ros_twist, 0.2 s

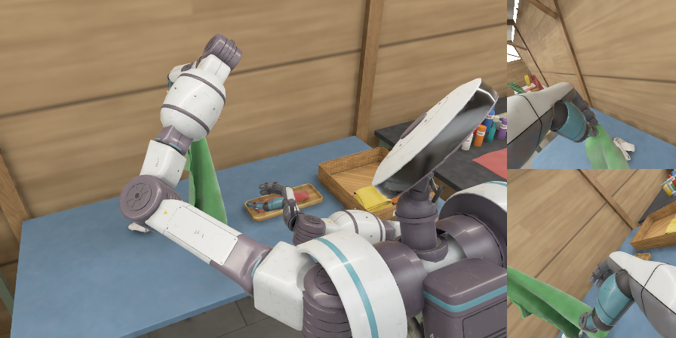R 662 109 1087, 75 64 -18, 65 -76 0, 70, tips 21 13 153, 30 103 155, 6 103 155. L 855 264 1390, 36 0 -93, -53 -82 -20, 0, tips 19 -52 153, 29 -68 155, 5 -57 153. Base. Camera -343 499 1898, 78 -29 -55, -38 -93 -4

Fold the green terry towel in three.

right_twist: {linear: {x: 0.000, y: 0.000, z: 0.000}, angular: {x: 0.00, y: 0.00, z: 0.00}}
right_gripper: {position: 0.070}
right_thumb: {thumb_x: 0.000, thumb_y: 0.000, thumb_z: 0.000}
right_index: {index_x: 0.000, index_y: 0.000, index_z: 0.000}
right_middle: {middle_x: 0.000, middle_y: 0.000, middle_z: 0.000}
left_twist: {linear: {x: 0.000, y: 0.000, z: 0.000}, angular: {x: 0.00, y: 0.00, z: 0.00}}
left_gripper: {position: 0.000}
left_thumb: {thumb_x: 0.000, thumb_y: 0.000, thumb_z: 0.000}
left_index: {index_x: 0.000, index_y: 0.000, index_z: 0.000}
left_middle: {middle_x: 0.000, middle_y: 0.000, middle_z: 0.000}
cmd_vel: {linear: {x: 0.000, y: 0.000}, angular: {z: 0.00}}
